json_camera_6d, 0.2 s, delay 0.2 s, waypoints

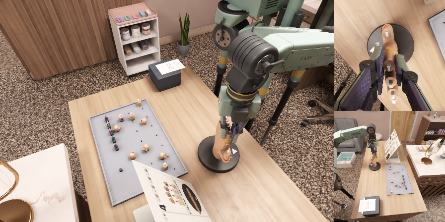R 170 59 591, 3 67 74, -99 -6 10, 15. Base. Camera 658, -3 -67 -74
{"arm": {"position": [0.170, 0.059, 0.591], "rotation": [-0.110, 0.738, -0.666, -0.993, -0.058, 0.099], "gripper": 0.015}, "base": [0.000, 0.000, 0.000]}

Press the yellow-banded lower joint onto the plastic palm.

{"arm": {"position": [0.170, 0.059, 0.591], "rotation": [-0.109, 0.737, -0.667, -0.993, -0.058, 0.099], "gripper": 0.025}, "base": [0.000, 0.000, 0.000]}
